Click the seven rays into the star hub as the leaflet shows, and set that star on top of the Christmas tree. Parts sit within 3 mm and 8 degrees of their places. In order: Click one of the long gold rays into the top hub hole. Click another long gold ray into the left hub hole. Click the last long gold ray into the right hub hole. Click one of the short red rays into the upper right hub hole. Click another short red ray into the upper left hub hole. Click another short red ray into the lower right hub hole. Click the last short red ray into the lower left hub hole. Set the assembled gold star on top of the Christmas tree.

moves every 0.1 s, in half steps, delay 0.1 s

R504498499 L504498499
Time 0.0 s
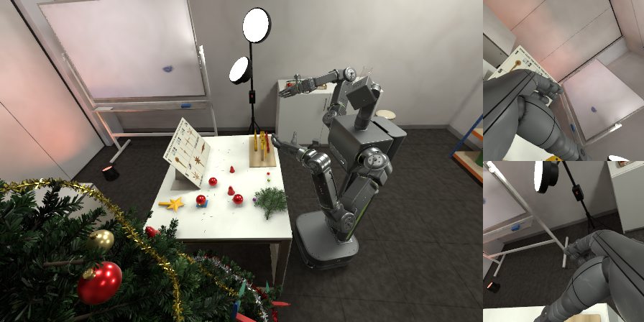C540 R553638583409542503517530594081t513490603i518589604m503590605r489590602l476588586e657619588 L537625445493489599600497507081t513510603i518411604m503411605r489410602l476412586e593695380

B498498495
B492493482
B483487464
R508500510 L508496510 B475482448
B471479438
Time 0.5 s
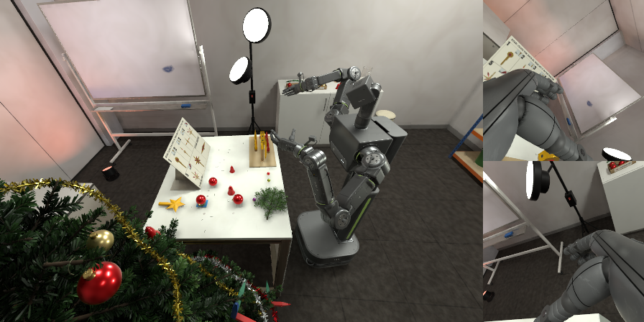C540 R567638596410542512525529592081t513490603i518589604m503590605r489590602l476588586e673619592 L539625460502488599600497497081t513510603i518411604m503411605r489410602l476412586e589695392

B469477434
B469478436
B473480443
B480485456
B488491473
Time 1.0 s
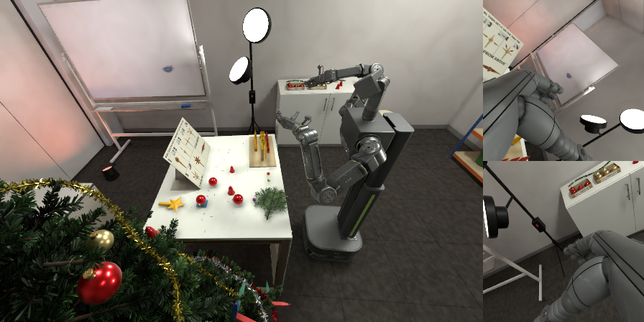C540 R609638625414541530544530585081t513490603i518589604m503590605r489590602l476588586e708619598 L552624499523489597597498476081t513510603i518411604m503411605r489410602l476412586e585695420

hold
hold
hold
L500500500
hold
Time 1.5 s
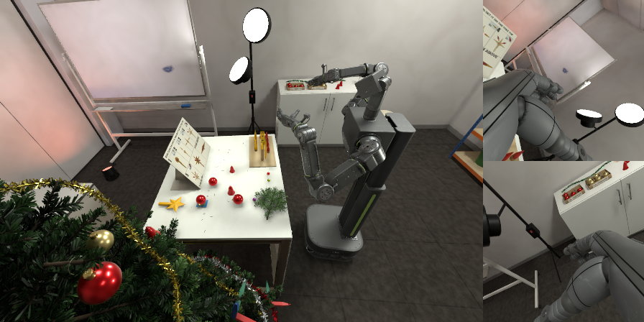C540 R610638626415542532546530584081t513490603i518589604m503590605r489590602l476588586e711619598 L551625500525488596597497475081t513510603i518411604m503411605r489410602l476412586e585695422

hold
hold
hold
hold
hold
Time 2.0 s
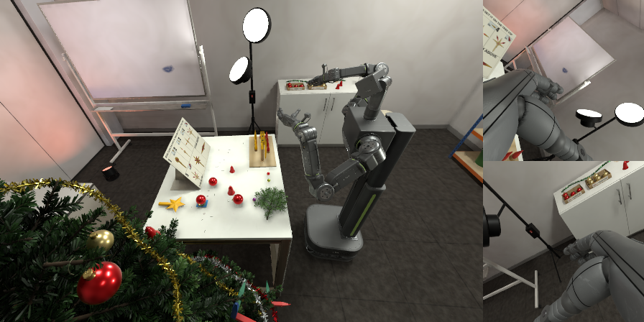C540 R611638626415542532546530584081t513490603i518589604m503590605r489590602l476588586e711619598 L552625501525489596597497475081t513510603i518411604m503411605r489410602l476412586e585695422

hold
hold
hold
R497502497493498503500
R488510492482496509500e496508512
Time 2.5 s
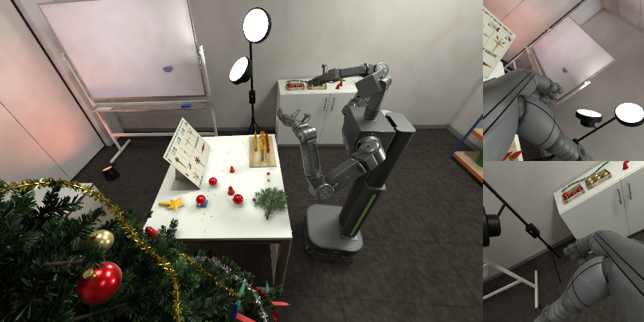C540 R611638626414542530545532583081t513490603i518589604m503590605r489590602l476588586e711619598 L552625501525489596597497475081t513510603i518411604m503411605r489410602l476412586e585695422

R476518484464492519500e496518521
R461526473443488529500e493528531
R447526459421484540500e489540543
R432518448400482551500e482552552
R420502435378482562500e475562562
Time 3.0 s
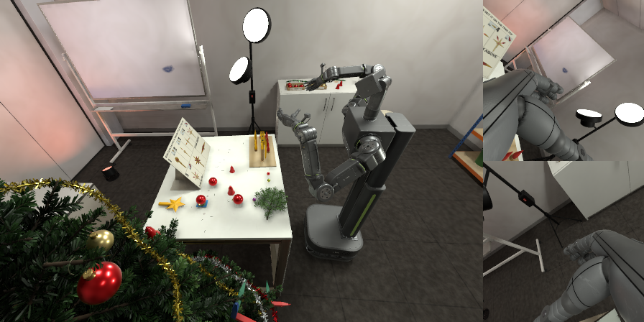C540 R602642620405531510529568567081t513490603i518589604m503590605r489590602l476588586e710624605 L552625501525489596597497475081t513510603i518411604m503411605r489410602l476412586e585695422

R410476426357484568500e467570567
R406444426338486574500e456578572
R407410440319488575500e444588574
R411380467302492575500e430594573
R414362506286496569500e416596570
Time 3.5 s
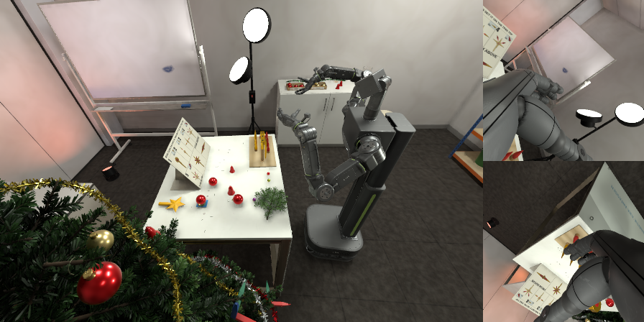C540 R582627607404473499477586456081t513490603i518589604m503590605r490590602l476588586e701639618 L552625501525489596597497475081t513510603i518411604m503411605r489410602l476412586e585695422

R415364551274500559500e399596564
R411386594264500545500e387592556
R399428625260502530500
R382482636259500511500
R365538625265500493500
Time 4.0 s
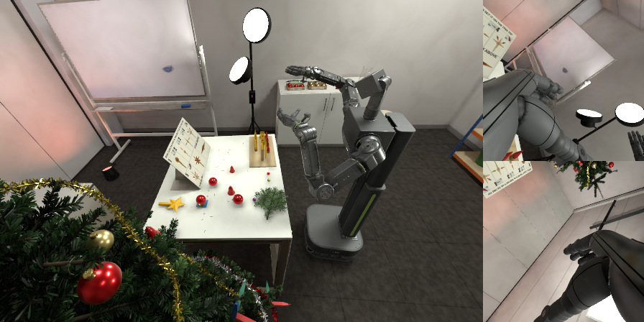C540 R566611626412481543466463413081t513490603i518589604m503590605r490590602l476588586e681655629 L552625501525489596597497475081t513510603i518411604m503411605r489410602l476412586e585695422

R352588592271498478500
R346628545284496462500e349544500
R349656489300494447500e353532488
R365664442323494435500e364518479
R392656414354494425500e374514471
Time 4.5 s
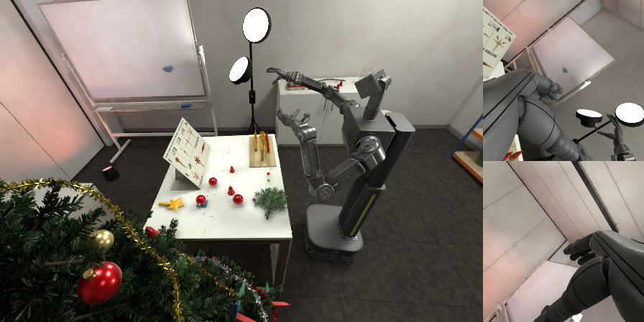C540 R534640634419559506445422529081t513490603i518589604m503590605r490590602l476588586e653664630 L552625501525489596597497475081t513510603i518411604m503411605r489410602l476412586e585695422

R422636398386490421500e388504467
R451614388412482421500e397502464
R474588381432474428500e408498464
R490566383445470438500e424496466
R501546396458472448500
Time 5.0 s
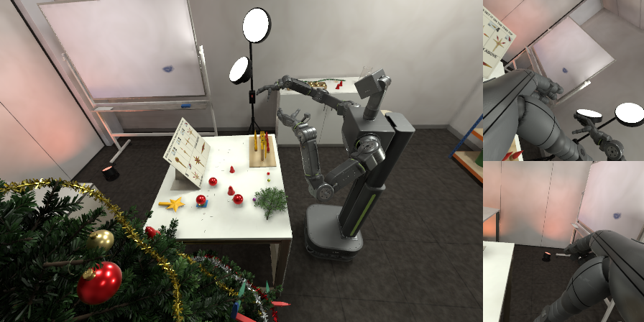C540 R526661612458580457415481549081t513490603i518589604m503590605r490590602l476588586e634665624 L552625501525489596597497475081t513510603i518411604m503411605r489410602l476412586e585695422

R507530415469476461500
R508516441481482473500
R507506465490488485500
hold
hold
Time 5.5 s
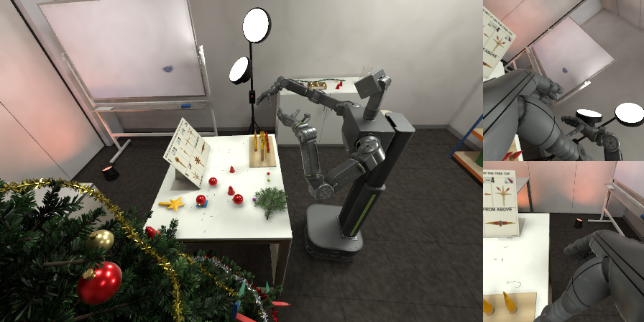C540 R527664602474579444409500541081t513490603i518589604m503590605r490590602l476588586e628664621 L552625501525489596597497475081t513510603i518411604m503411605r489410602l476412586e585695422

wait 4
R503498497
hold
hold
hold
R504498499
Rr500497501
Ri501500500m501500500r500480500l501490505
Ri502500500r501451484l504464503
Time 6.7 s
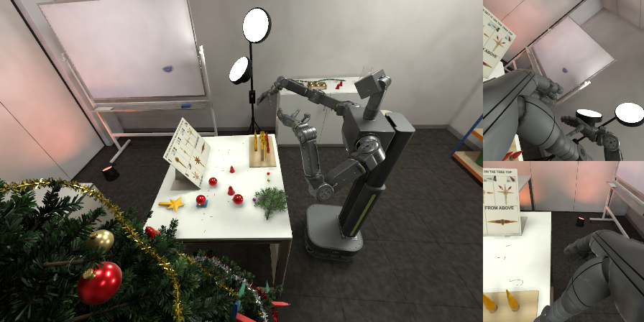C540 R528664602475579444409500541081t513490603i518589604m504590605r490576603l477582589e628664621 L552625501525489596597497475081t513510603i518411604m503411605r489410602l476412586e585695422

Rm502500500r502450462l506447484
Rr501470456l504459461
Rr501492471
hold
Rr501500496
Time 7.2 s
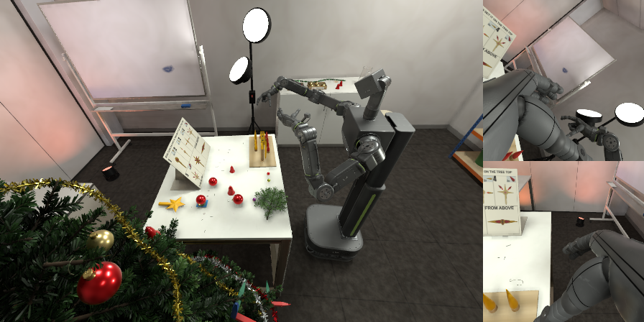C540 R528664602475579444409500541081t513489603i520589604m506590605r492534557l482532553e628664621 L552625501525489596597497475081t513510603i518411604m503411605r489410602l476412586e585695422

Rl501500498
R503498497r500500499 Lr500503501
Rl500500498 Li501500500m501500500r500520500l501510505
Li502500500r501549484l504536503
Lm502500500r502550462l506553484
Lr502531458l504541461
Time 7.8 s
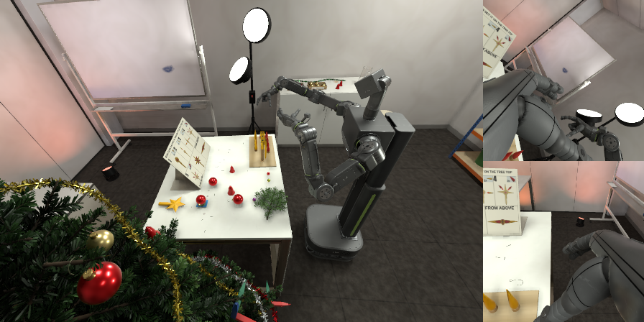C540 R528664602475579444409500541081t513489603i520589604m506590605r492534556l482532551e628664621 L552625501525489596597497475081t513510603i519411604m504411605r490448595l479438592e585695422

Lr501509473l502517463
hold
Ll500500496
R501502497t500504501i500493501m500496500 L500506504497498499500t500497501i500507501m500504500r500499496l500500498
R495514493t500509501i500488501m500490500 L494526522486490497500t500491501i500512501m500509500
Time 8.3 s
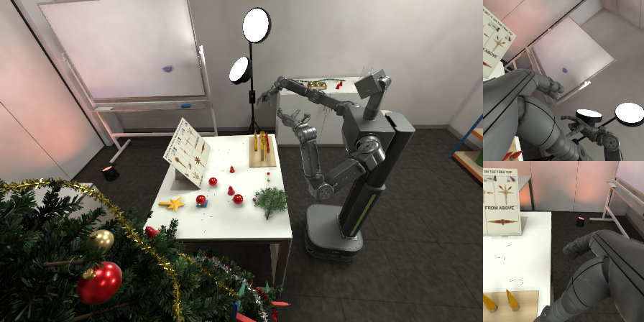C540 R528664602475579444409500541081t513490604i520587605m505589605r492534556l482532551e628664621 L552625501525489596597497475081t513510603i520413605m505411605r491467558l482468552e585695422

R489528489t500511501i500486501m500488500 L487548544474482493500t500489501i500514500m500512500
R486538486t500513500i500488500m500488500 L483566559465476493500t500488500i500511500m500512500
R485542484t500512500i500489500m500488500 L480574564462474492500t500489500i500512500m500512500
R484544483t500512500i500489500m500488500 L480578564460474492500t500488500i500512500m500512500
R484546481498500501500t500512500i500496500m500488500 L481578566460472490500t500487500i500505500m500512500e477468522
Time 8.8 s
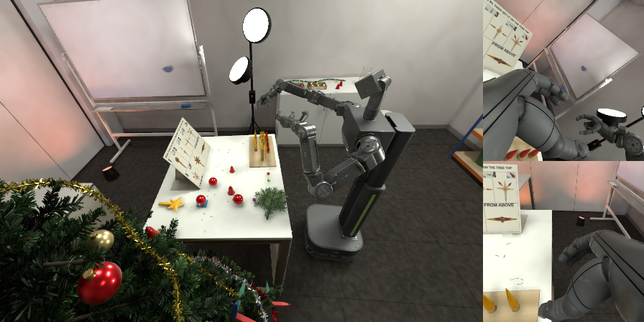C540 R525671599475579444409500541046t513509605i520567606m505569605r492534556l482532551e627667620 L548637512511509599599489490047t513492605i520434605m505430605r491466556l482467550e583693424

R484546481t500504500i500495500m500495500 L481580566460472490500i500505500m500505500e475452512
R484546481t500503500m500496500 L480582564460472492500t500497500m500505500e474442510
R484546483t500499500i500499500m500499500 L480586562460472492500t500501500i500501500m500501500e473434513
R484546483t500511498i500495499m500494498r500500499l501501499 L480588562460470492500t501491498i500505499m500507498r500500499l501500499e471434529
R484546483t500503500i500499500m500499500r500499500 L480590562460470492500t500498500i500501500m500501500r500501500l501500500e470432538
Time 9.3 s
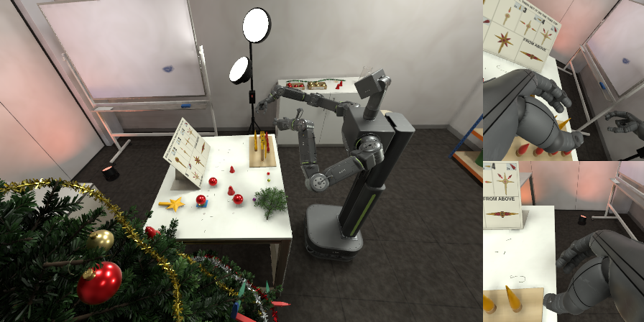C540 R521680597475579443409500541035t513515605i520562606m505562605r492534556l482532551e625671619 L544653524496532595598484510034t513485605i520438605m505438605r491466556l482467550e578682427

R484548481t500509499i500495499m500496499r500500499l500500499 L480590562461470494500i500499500m500499500e471432551
R484548481t500497501i500501500m500502501r500500501l500499500 L478590558461470494500m500498501e473428561
R484548481 L479592556461470494500i500499500e475420566
R484548481m500502501 L478592552461470494500r500499500e479406575
R484548481 L476594546460468497500e485396581
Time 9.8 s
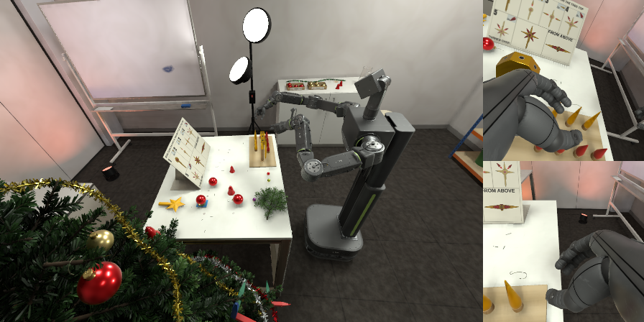C540 R518689593475579443409500541030t513518605i520560605m505561605r492534556l482532550e623675616 L539672536480556581593485533031t513482605i520439605m505439605r491467556l482467550e572668439

R484548481 L470592538460468497500e493398591
R484550481l500501500 L463590526461468499500e501412599
R485550478 L452588510462466498500e507432598
R485544480 L450576499467468498500e511452591
R491530484 L463550493476478499500
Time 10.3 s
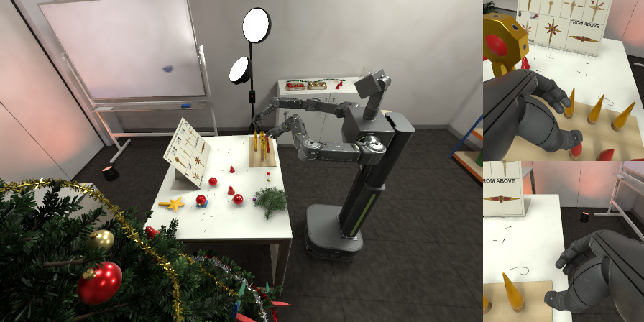C540 R513700590475579443409500541031t513517605i520561605m505561605r492534556l482533550e620679614 L530693542465576555582497557031t513483605i520439605m505439605r492466556l482467550e572651457

R496516491r500500499
hold
hold
hold
hold
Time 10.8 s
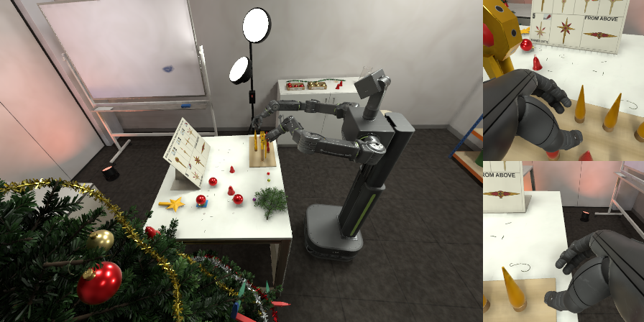C540 R513703589475579443409500541031t513517605i520561605m505561605r492534555l482533550e620680613 L528696542462579549579500561031t513483605i520439605m505439605r492466556l482467550e573650461

hold
hold
L505498496
hold
hold
hold
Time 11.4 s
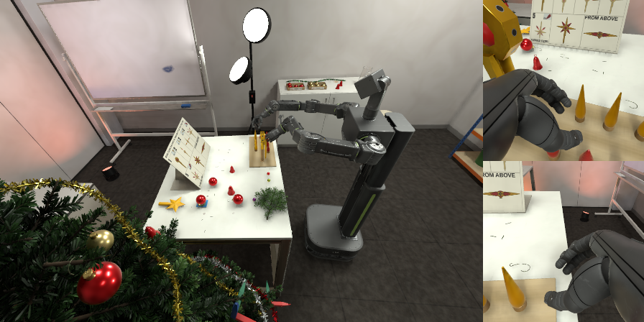C540 R513703589475579443409500541031t513517605i520561605m505561605r492534555l482533550e620680613 L528696542463579549579500561031t513483605i520439605m505439605r492466556l482467550e573650461

R503504481 L476516488502494499500e502494510
R503510464 L448534482502486499500e502504521
R504518445501498502500 L428552475502476499500e501524530
R503522436 L427558473501472502500e499542541
R500530442 L440556485499476503500e503544544
R496532452500498500500 L457550500
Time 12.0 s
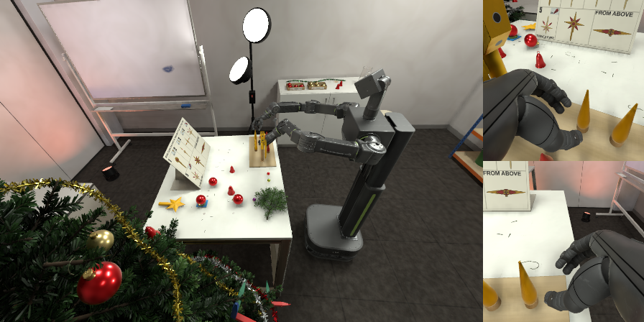C540 R512706580475579444409500540031t513517605i520561605m505561605r492534555l482533550e619682612 L516705538457579544571499571031t513483605i520439605m505439605r492466556l482467550e574654466

R493536462 L472542511
R494536468 L480538515
R493534471 L482532514e505544528
R494526474 L486528512e504542522
R497516482 L491518506e505532517
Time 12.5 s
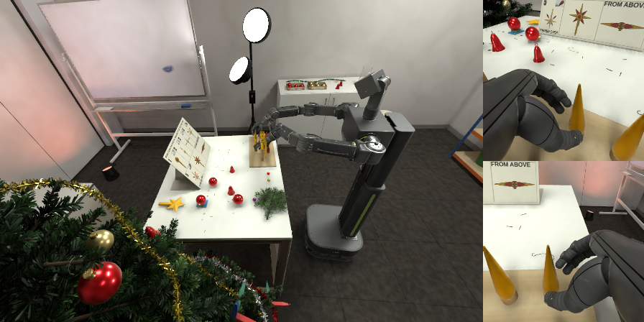C540 R511713574475578443408500540031t513517605i520561605m505561605r492534555l482533550e617685608 L511713541455579542568500573031t513483605i520439605m505439605r492466556l482467550e575661472

R500508489 L497510503e504522509
hold
hold
hold
hold
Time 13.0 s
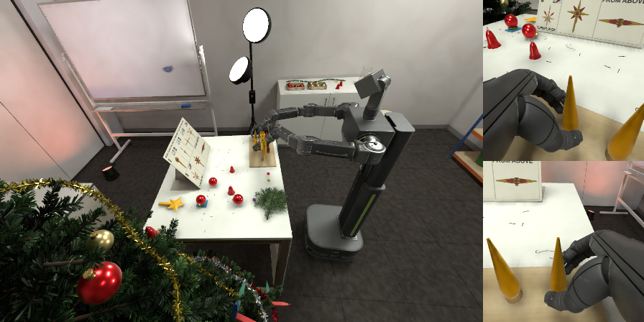C540 R510714573475579443408500540031t513517605i520561605m505561605r492534555l482533550e616685608 L510714542455579542568500573031t513483605i520439605m505439605r492466556l482467550e575663473

Rt500506500i500496500m500495500 Lt500494500i500504500m500505500
hold
Rt500506500i500496500m500494500 L503498497i500504500m500505500
Rt500505500i500496500m500494500 Lt500495500i500504500m500505500
Rt500505500i500496500m500494500 Li500504500m500505500
Rt500501499i500496500m500499499 Lt500498500i500505500m500503500
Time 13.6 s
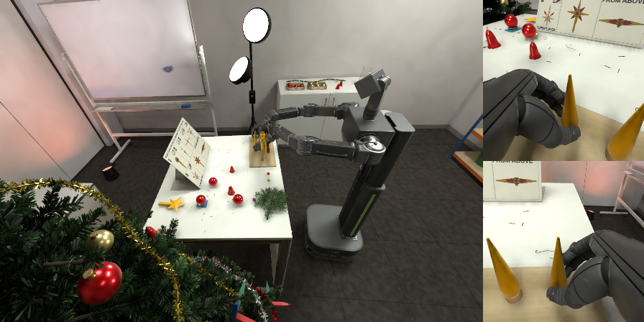C540 R510714573475578443408500540018t513524605i520554605m506554606r492534555l482533550e616685608 L510714542455579542568500573018t513476605i520445605m505446606r492466556l482467550e575663473

Ri500496500m500500499 Lt500500499i500505500m500500499
Ri500495500 Lt500497499i500501500m500502499
Rt500507499i500499500m500496499 Lt501488497i500502499m500505498r500500499l500500499
Rt501515496i499496498m499492497r500500498l500500498 Lt501481495i499505498m499509497r500500497l500500498
Rt501517495i499495497 Lt501484496i499506498m499508498
